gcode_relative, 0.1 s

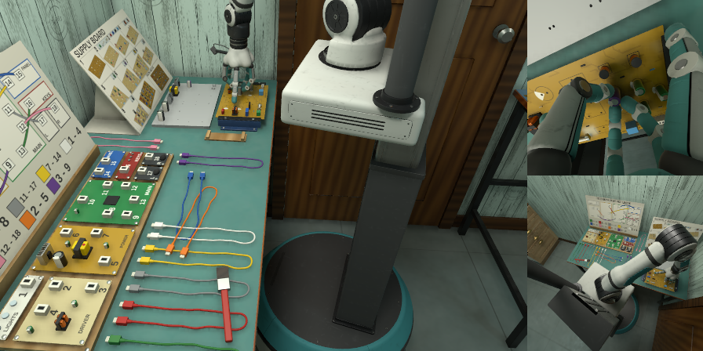R 457 -279 835, 1 0 -100, -87 -50 -1, 16, tips 0 -15 145, 90 -30 145, 9 13 146, -10 14 145, -97 -32 142. Base. Camera -31 914 1461, 24 -74 -62, -95 -32 1

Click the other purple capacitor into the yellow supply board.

G91 G1 X2.4 Y0.0 Z10.0 A0.0 B0.0 C0.2 S15.9
M100 (little) -1.2 0.1 -1.3
